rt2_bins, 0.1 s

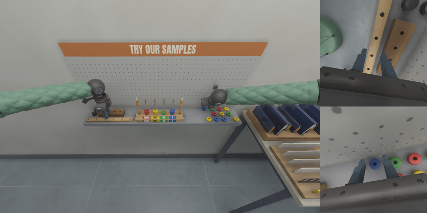R 800 -323 48, 58 0 -82, 0 -100 0, 41. L 705 327 60, 0 0 -100, 100 0 0, 34. Base. Head 0 44. Camera 146 0 671, 72 -1 -70, -1 -100 0

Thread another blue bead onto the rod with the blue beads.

0 128 128 125 128 128 128 160 128 128 128 128 128 128 176 128 128 128 128 128
